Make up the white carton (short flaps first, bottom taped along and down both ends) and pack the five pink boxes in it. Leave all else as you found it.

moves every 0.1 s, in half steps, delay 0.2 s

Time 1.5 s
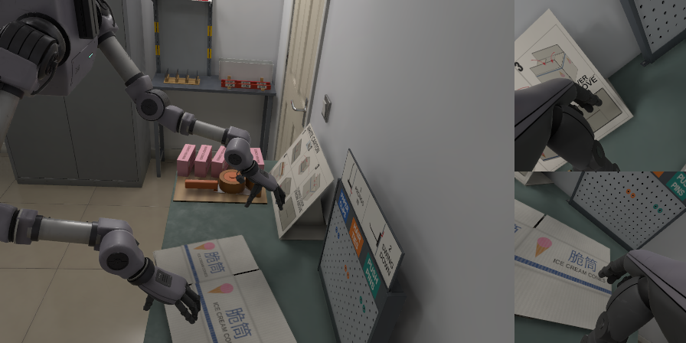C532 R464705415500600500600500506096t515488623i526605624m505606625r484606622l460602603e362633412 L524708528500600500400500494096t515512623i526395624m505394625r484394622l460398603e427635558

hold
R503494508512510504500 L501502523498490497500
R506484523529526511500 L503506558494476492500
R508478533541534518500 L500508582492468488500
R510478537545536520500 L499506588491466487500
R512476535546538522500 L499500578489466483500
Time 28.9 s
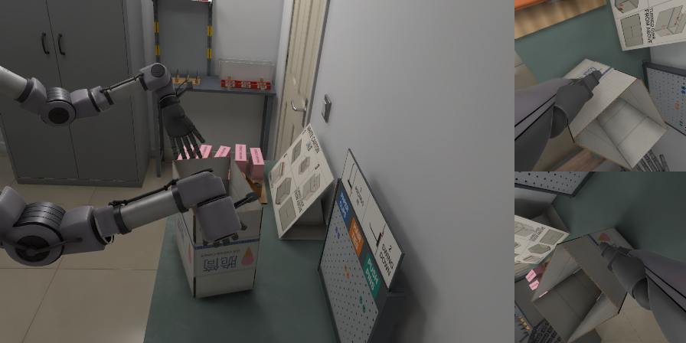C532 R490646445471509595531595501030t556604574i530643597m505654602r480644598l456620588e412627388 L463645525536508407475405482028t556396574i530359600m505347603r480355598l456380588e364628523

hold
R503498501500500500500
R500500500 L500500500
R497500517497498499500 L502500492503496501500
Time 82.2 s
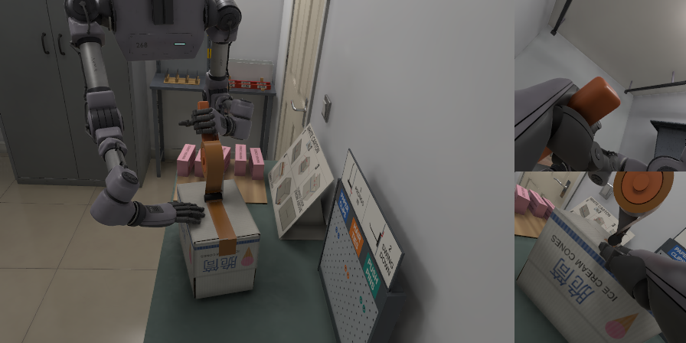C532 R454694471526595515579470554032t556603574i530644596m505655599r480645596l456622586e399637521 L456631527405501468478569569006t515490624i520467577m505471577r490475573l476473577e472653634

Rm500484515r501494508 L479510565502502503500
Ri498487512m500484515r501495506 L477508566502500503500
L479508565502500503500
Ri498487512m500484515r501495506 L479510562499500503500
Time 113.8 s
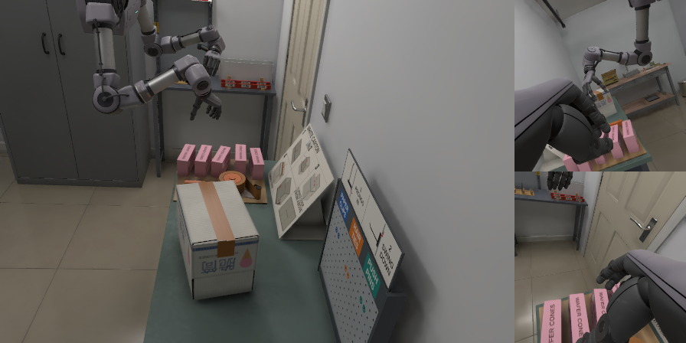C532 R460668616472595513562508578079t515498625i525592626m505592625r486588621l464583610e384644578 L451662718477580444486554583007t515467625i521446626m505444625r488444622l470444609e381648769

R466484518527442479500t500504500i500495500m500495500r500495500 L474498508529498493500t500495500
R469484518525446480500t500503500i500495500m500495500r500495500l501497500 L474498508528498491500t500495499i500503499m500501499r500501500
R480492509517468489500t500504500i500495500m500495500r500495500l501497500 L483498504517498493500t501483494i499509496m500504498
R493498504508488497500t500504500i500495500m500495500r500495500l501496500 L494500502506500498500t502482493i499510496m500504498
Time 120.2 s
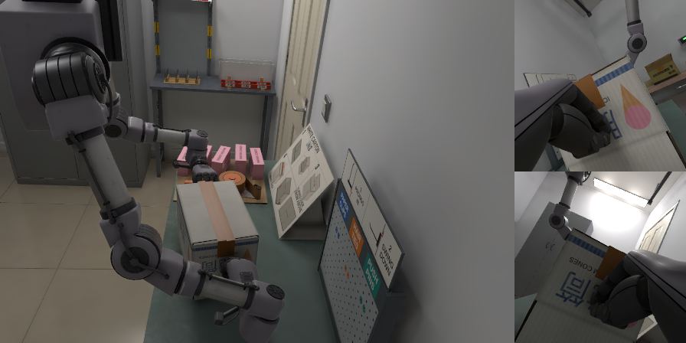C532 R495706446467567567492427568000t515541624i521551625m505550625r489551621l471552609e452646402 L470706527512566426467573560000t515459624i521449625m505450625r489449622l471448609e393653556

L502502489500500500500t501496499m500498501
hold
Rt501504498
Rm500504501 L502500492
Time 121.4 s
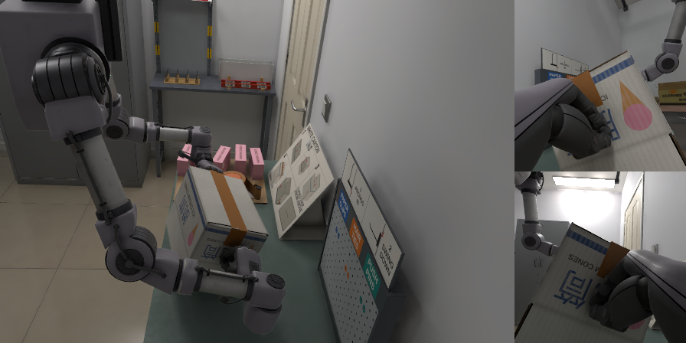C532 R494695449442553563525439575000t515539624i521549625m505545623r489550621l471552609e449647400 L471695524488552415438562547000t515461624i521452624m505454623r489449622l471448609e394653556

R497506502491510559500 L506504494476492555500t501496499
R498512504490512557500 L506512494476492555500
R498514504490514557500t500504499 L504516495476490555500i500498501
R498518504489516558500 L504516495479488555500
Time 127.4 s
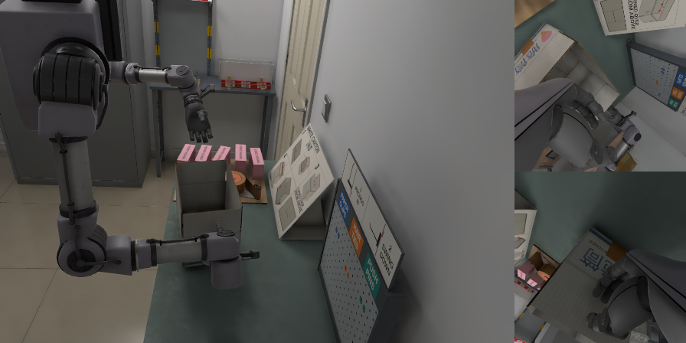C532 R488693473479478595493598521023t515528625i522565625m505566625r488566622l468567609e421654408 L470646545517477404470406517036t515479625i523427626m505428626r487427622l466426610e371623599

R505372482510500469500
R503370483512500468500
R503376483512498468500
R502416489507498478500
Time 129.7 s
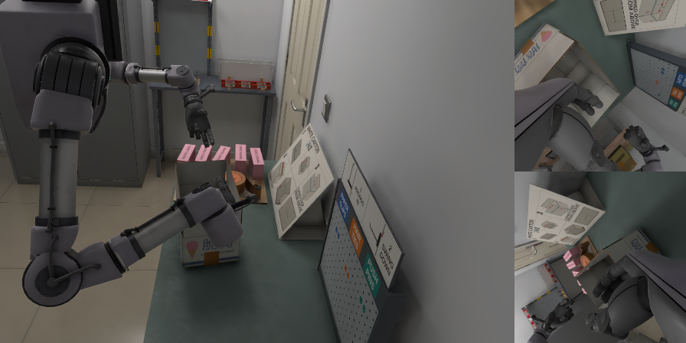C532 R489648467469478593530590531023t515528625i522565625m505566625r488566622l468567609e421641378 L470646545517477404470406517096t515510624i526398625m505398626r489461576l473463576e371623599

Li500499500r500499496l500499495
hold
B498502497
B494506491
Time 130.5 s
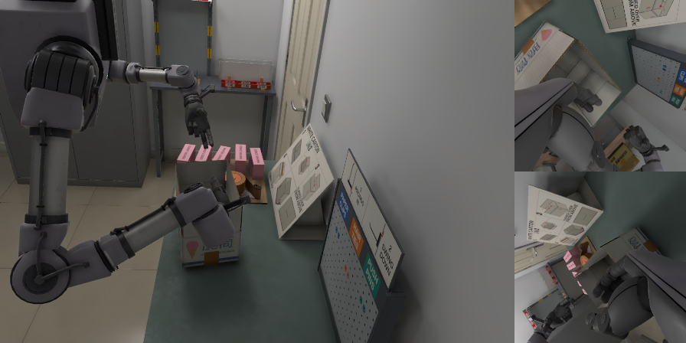C532 R486648466472478593530590531023t515528625i522565625m505566625r488566622l468567609e415641379 L469646545515477404471406518096t515512623i526394624m505393625r489460567l473463559e371623601

B470532453
B466537446
B462541440
B459545435
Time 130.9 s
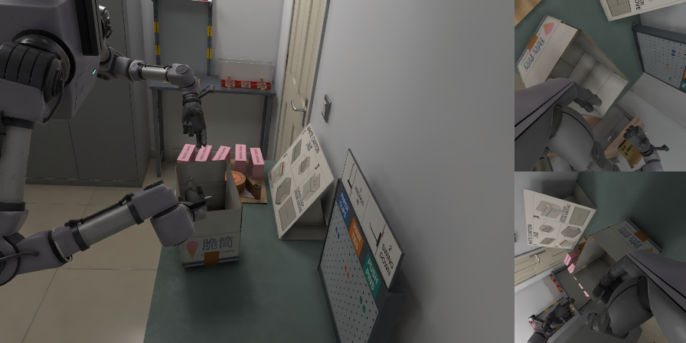C532 R469648465485478596534590526023t515528625i522565625m505566625r488566622l468567609e391641386 L463646545501477403473406522096t515512623i526394624m505393625r489460567l473463559e373623612

B457548430
B456550427
B454552424
B452553423
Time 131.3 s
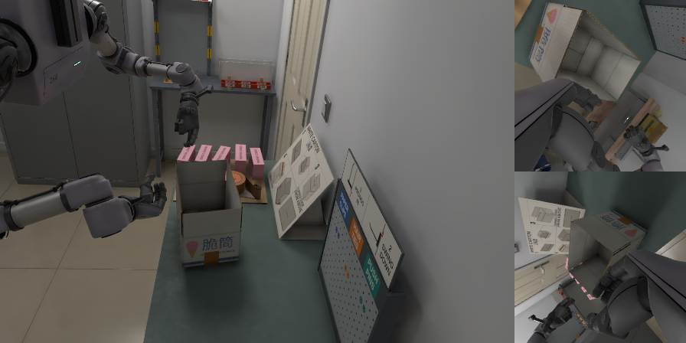C532 R443648466504478597539590519023t515528625i522565625m505566625r488566622l468567609e353641404 L453647546482477404478406527096t515512623i526394624m505393625r489460567l473463559e378624629

B451555421
B452554422
B453554422
B454552424
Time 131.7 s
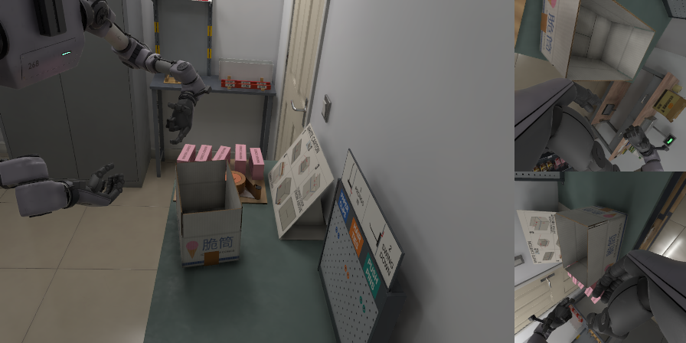C532 R418648473524478595542590511023t515528625i522565625m505566625r488566622l468567609e313641435 L444647550463477410484406531096t515512623i526394624m505393625r489460567l473463559e389624648

B455551426
B456549429
B459546434
B461543438
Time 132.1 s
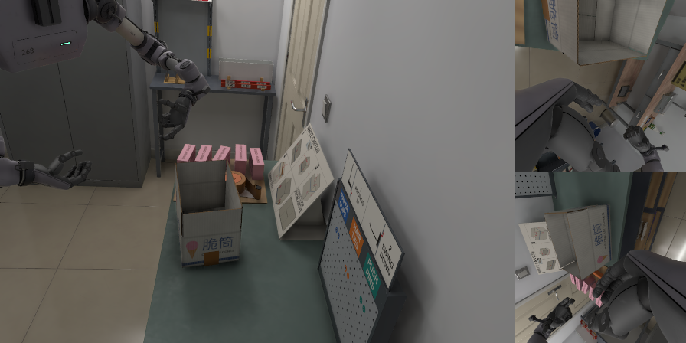C532 R390648489547478585543590500023t515528625i522565625m505566625r488566622l468567609e281641474 L434647556441477422493406534096t515512623i526394624m505393625r489460567l473463559e404623664

B465538443
B469534449
B472530456
B477524464
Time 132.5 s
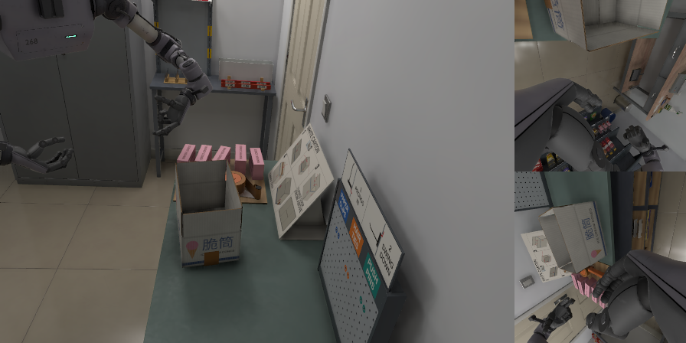C532 R372648505562478575542590492023t515528625i522565625m505566625r488566622l468567609e262641511 L428647563428477434499406534096t515512623i526394624m505393625r489460567l473463559e418623674

B482518472
B487513480
B492508488
hold
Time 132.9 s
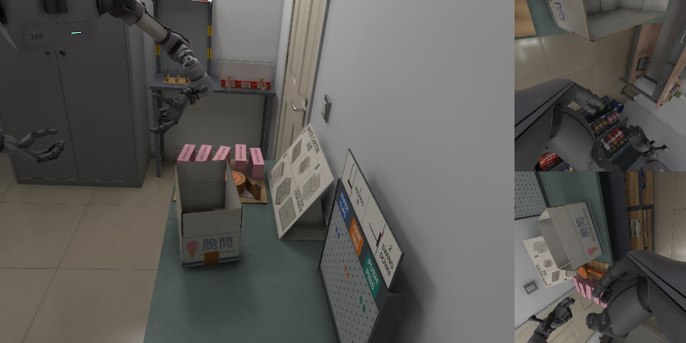C532 R365648514569478569541590488023t515528625i522565625m505566625r488566622l468567609e254641535 L425647566423477441502406534096t515512623i526394624m505393625r489460567l473463559e428623679

hold
B500500500
hold
hold
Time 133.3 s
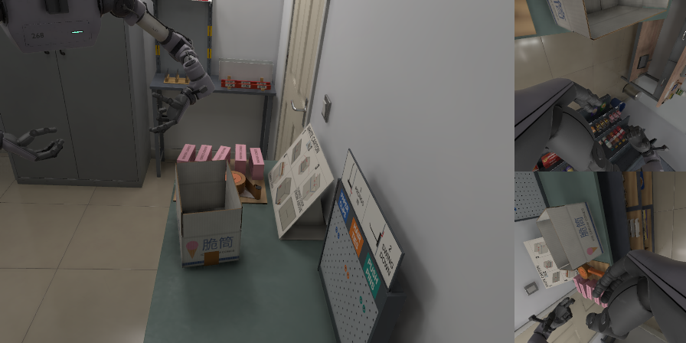C532 R363648516570478568541590487023t515528625i522565625m505566625r488566622l468567609e253641539 L425646567421477443503406534096t515512623i526394624m505393625r489460567l473463559e430623680

R508496487482494491500 L507512514485514478500t500493501i499505501m500502500
R518494476463486481500 L513524530474528457500t500490501i499509501m500506500
R524492472457484479500 L516528535468534449500t500488501i499511501m500509500
R523492470455484477500 L514530534468536449500t499489500i499510500m500511500
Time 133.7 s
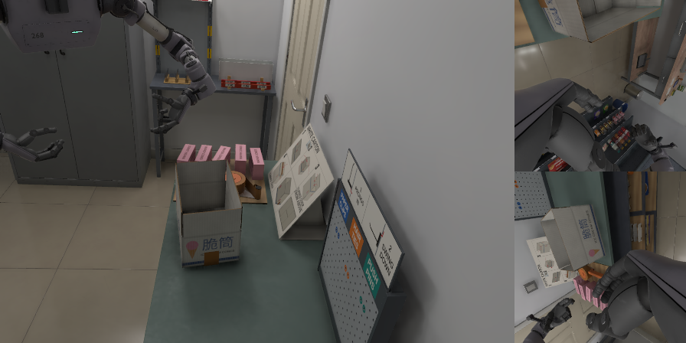C532 R364648514567481572546587480023t515528625i522565625m505566625r488566622l468567609e254642539 L425649570415482450496409541096t515509624i526397625m505394625r489460567l473463559e430623680

R522492468455482477500 L511530531468538452500t499489500i499510500m500511500
R522492468457482479500 L513528530468540452500t500494500i499510500m500511500
R522492468457482479500 L514528532469542454500t500494500i500505500m500510500
R522492468455480477500 L511528534469542454500i500504500m500505500
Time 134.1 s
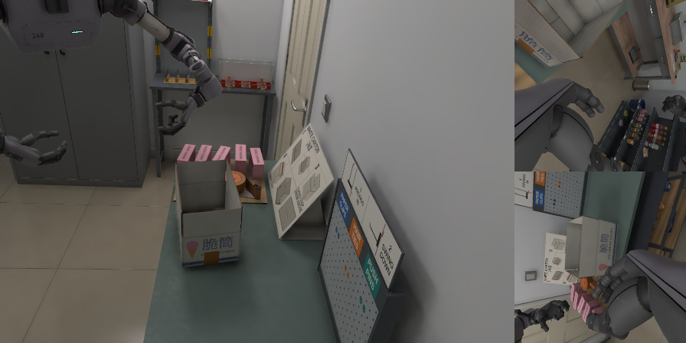C532 R368647509556494583561570463023t515528625i522565625m505566625r488566622l468567609e264645535 L428655577404503473480424561073t515496624i524409625m505406625r489460567l473463559e432622679

R523490470455480477500 L510528532470544455500t500498500i500501500m500500499
R523490470457480479500 L509528530471546457500t500492500i500504500m500502500r500500498l500500499
R520492469457480479500 L507528532470548460500t500499500i500501500m500502500r500500499l500500501
R522490468458480478500 L506528534470550460500t500496500i500502500m500503500l500499500
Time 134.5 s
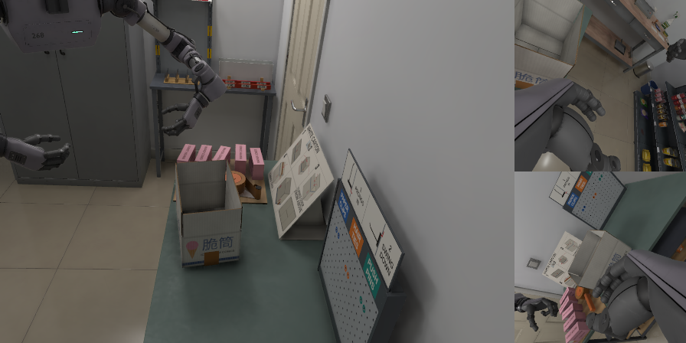C532 R373646502543517589578542454023t515528625i522565625m505566625r488566622l468567609e275647529 L431663586407537502483451585061t515491624i524416625m505414625r489460566l473463559e432623678

R523492473459480479500 L506528534473550463500t500503500i500499500m500501500r500500501l500500501
R523490473457480479500 L506530534471552464500
R520490472458480478500 L506530534472554466500
R520492472458478478500 L506532537472556466500
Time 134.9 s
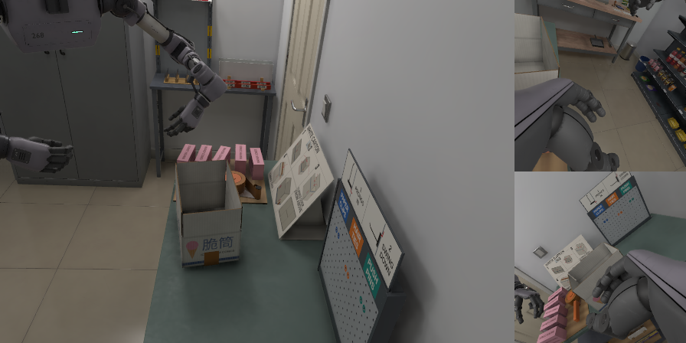C532 R377645495534539586590514458023t515528625i522565625m505566625r488566622l468567609e285647523 L433670594427564522506473596056t515488624i524417625m505416625r489460566l473462560e431625677

R521492471458478478500 L506530537474556469500
R521492474457478476500 L507530539474558472500
R521492474458478478500 L504532538475560474500
R520492472458476478500 L505534540476560475500
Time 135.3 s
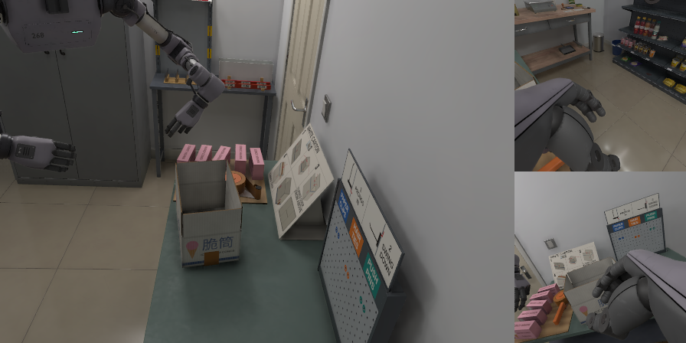C532 R381644489530557577595490471023t515528625i522565625m505566625r488566622l468567609e294645518 L435677601452582531536486592058t515490624i524417625m505416625r489460566l473463560e429626678

R520492472458476478500 L505534540475562478500
R519492475460478476500 L505534540477562480500
R519494475460478476500 L506534542478562481500
R518494473460476476500 L509534542477564484500
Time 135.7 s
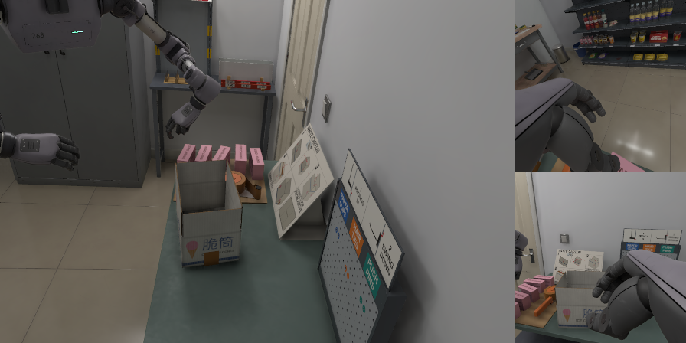C532 R386642482529575559594465498023t515528625i522565625m505566625r488566622l468567609e302642514 L438686611486595527575492566058t515490624i524417625m505416625r489460566l473463560e426627680

R518494473460476476500 L509536542479566487500
R518494476460476476500 L509536542481566489500
R515496476460476476500 L509536542482564491500
R518496476463476477500 L509534542483562492500
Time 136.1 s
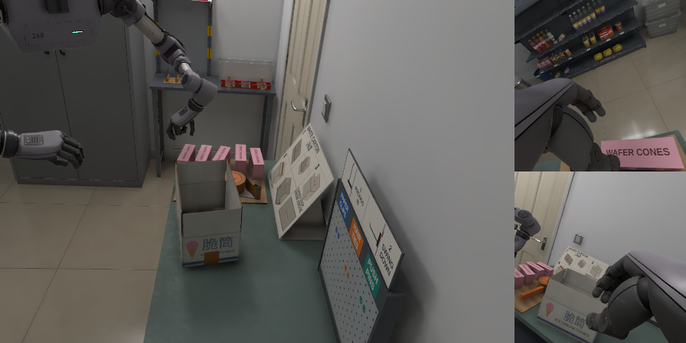C532 R390641476535584541584453526023t515528625i522565625m505566625r488566622l468567609e309638510 L440693619507599513596490525058t515490624i524417625m505416625r489460566l473463560e421628683

R510496483477484487500 L505522525488540496500
R504498495492496496500 L503506508496514498500
hold
hold
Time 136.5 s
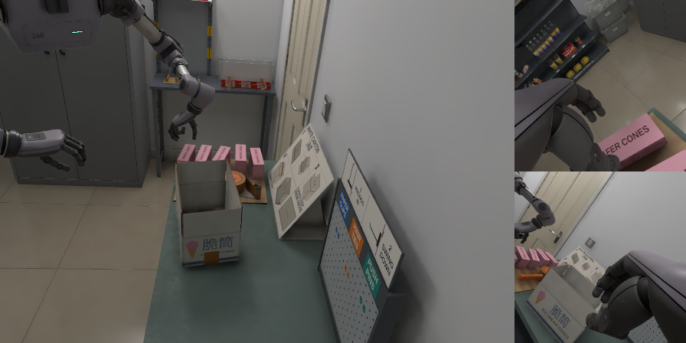C532 R393641471541587528573450547023t515528625i522565625m505566625r488566622l468567609e313635507 L442699625513599499599487492058t515490624i524417625m505416625r489460566l473463560e417628685

hold
hold
L504530495
L506562491
L501570487
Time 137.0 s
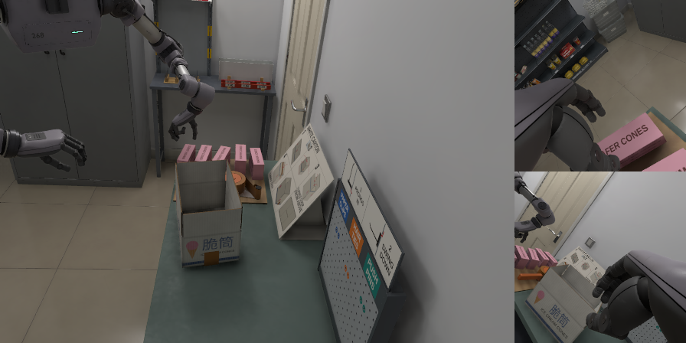C532 R393641471542587527573450547023t515528625i522565625m505566625r488566622l468567609e313635507 L442699625513599499599487491058t515490624i524417625m505416625r489460566l473463560e417628685

L502560492
L501544497
L499534498
L500530500
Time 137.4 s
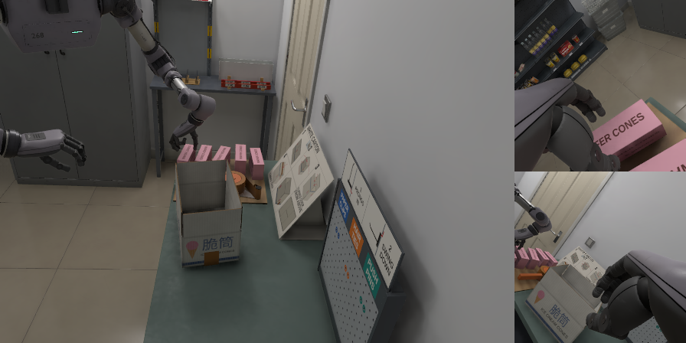C532 R393641471541587527573450547023t515528625i522565625m505566625r488566622l468567609e313635507 L443711624513599498599487491058t515490624i524417625m505416625r489460566l473463560e408640674

L500528500
L498518501
hold
hold
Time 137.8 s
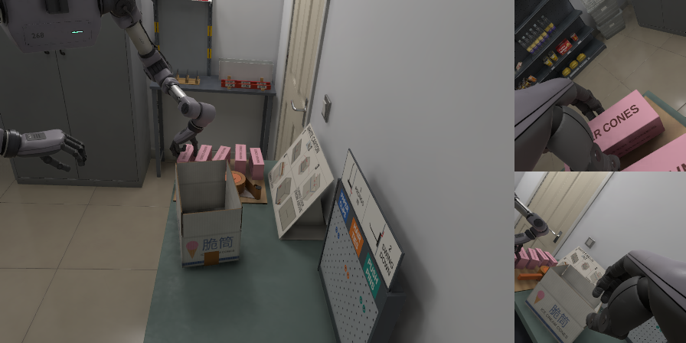C532 R393641471542587527573450547023t515528625i522565625m505566625r488566622l468567609e313635507 L443719624513599499599487491058t515490624i524417625m505416625r489460566l473463560e405644670

hold
Lt500496500i500503500m500503500
Lt500493500i499507500m500507500
L502500499t500490500i499510500m500510500
Lt500498500i500503500m500504500
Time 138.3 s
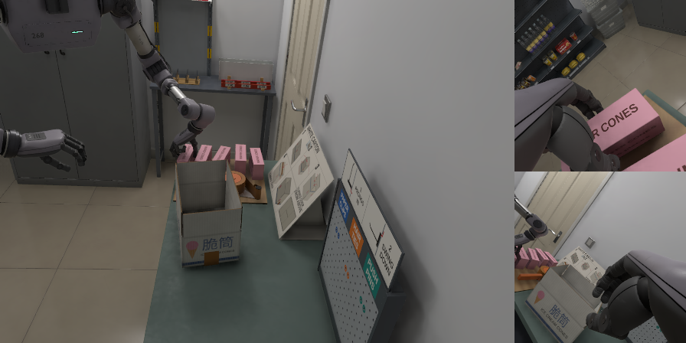C532 R393641471542587527573450547023t515528625i522565625m505566625r488566622l468567609e313635507 L443720624513599499599487491055t515488624i524418625m505418625r489460566l473463560e405644669

Lt500496500i500501500r500500499l500500499
L500500500t501494499i500501499m500501499r500500497l500500497
hold
Lt500493499i500504499m500504499r500500497
Li500505500r500500497l500500498
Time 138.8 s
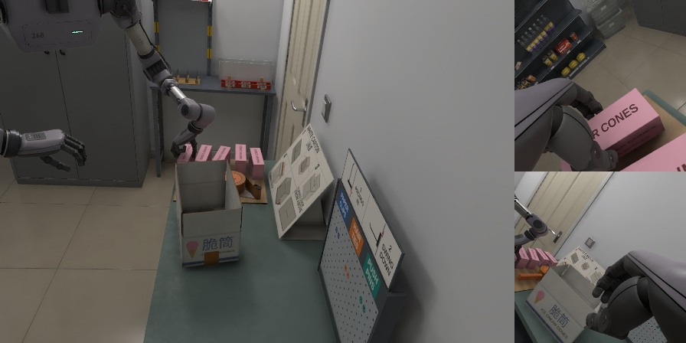C532 R393641471542587527573450547023t515528625i522565625m505566625r488566622l468567609e313635507 L443720623513599499599487491045t515483624i523423625m505423625r489460565l473463559e405644669

Ll500500498
Lr500500497l500500498
Lr500500497l500500498
hold
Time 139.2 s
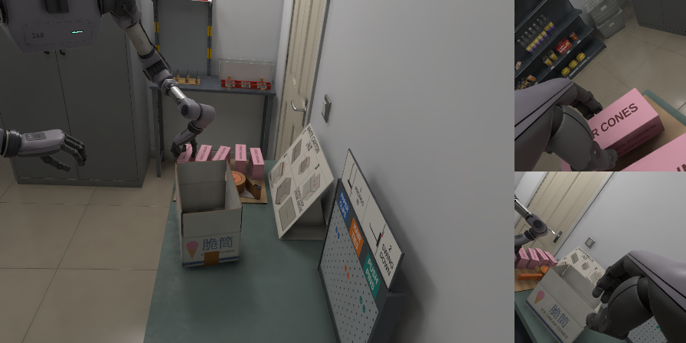C532 R393641471542587527573450547023t515528625i522565625m505566625r488566622l468567609e313635507 L443720624513599499599487491043t515482624i523424625m505423625r489460562l473463556e405644669

hold
L500482500r500499499l500499499
L502458499
L504420502
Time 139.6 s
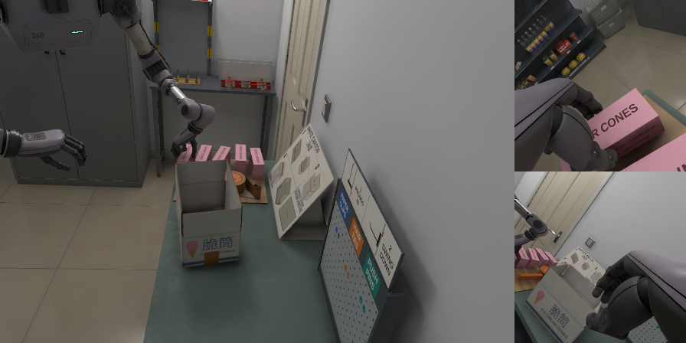C532 R393641471542587527573450547023t515528625i522565625m505566625r488566622l468567609e313635507 L443720624513599499599487491043t515482624i523424625m505423625r489460558l473463554e405644669

R500500500 L504388499500498500500t501494499r500499499l500499499
L507376493499484498500
L509378477496466498500
L516394448497450499500
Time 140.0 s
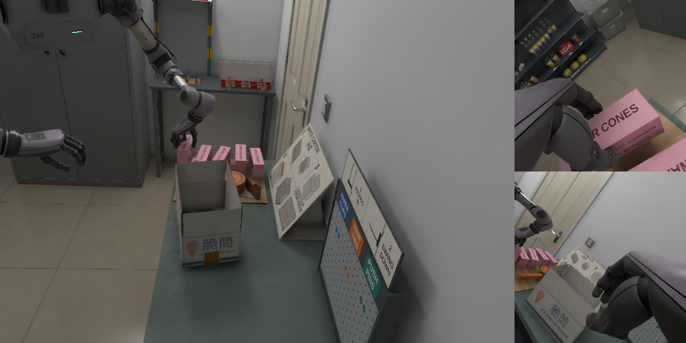C532 R393641471541587527573450547023t515528625i522565625m505566625r488566622l468567609e313635507 L443708623514599499599486491043t515482624i523424625m505423625r488459558l473462553e413635679

L524410418496438501500
L530426395497432499500
L536438389502430499500
L537442383503428498500
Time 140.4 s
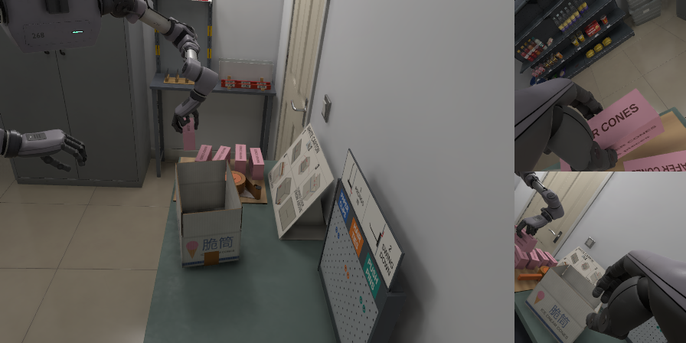C532 R393641472542587527573450547023t515528625i522565625m505566625r488566622l468567609e313635507 L446684616516599502597484519043t515482624i523424625m505424625r488458557l472461553e434612687

L540442384503430498500
L541448385502430499500
L540456381501430502500
L540470381498432504500
